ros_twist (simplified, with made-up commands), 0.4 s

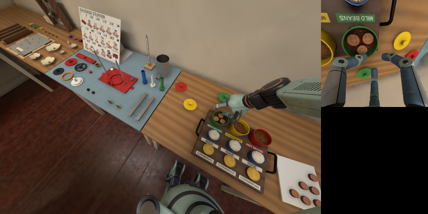R 432 90 103, 17 29 -94, 48 81 34, 40, tips 0 -29 147, 24 14 147, -24 14 147. Base. Camera 33 242 613, 42 24 -88, 50 -87 0

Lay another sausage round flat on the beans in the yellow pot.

twist: {linear: {x: -0.024, y: -0.045, z: 0.000}, angular: {x: -0.02, y: 0.04, z: -0.04}}
gripper: {position: 0.040}
thumb: {thumb_x: 0.000, thumb_y: 0.000, thumb_z: 0.000}
index: {index_x: 0.000, index_y: 0.000, index_z: 0.000}
middle: {middle_x: 0.000, middle_y: 0.000, middle_z: 0.000}
cmd_vel: {linear: {x: 0.000, y: 0.000}, angular: {z: 0.000}}
